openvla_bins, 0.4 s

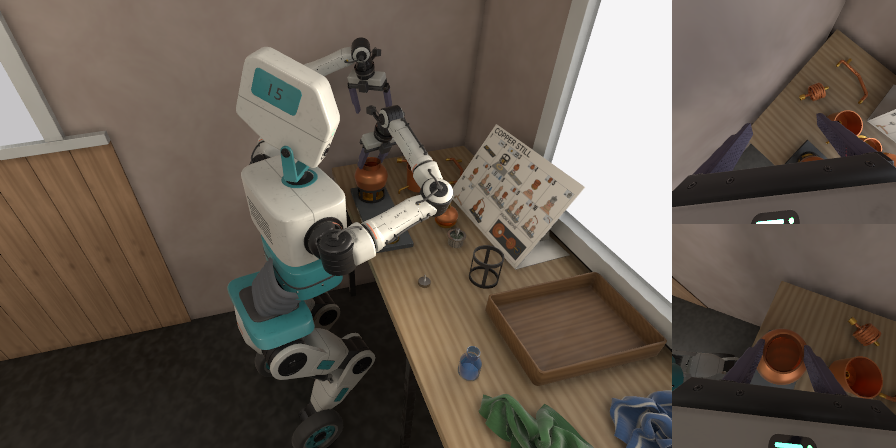R 125 -224 1469, -17 39 91, 90 -31 30, 71. L 142 -427 1546, 23 56 80, 88 23 -42, 119. Base. Camera 914, -6 -78 -62

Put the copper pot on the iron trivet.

128 129 129 128 128 128 171 128 128 128 128 128 128 238 128 128 128
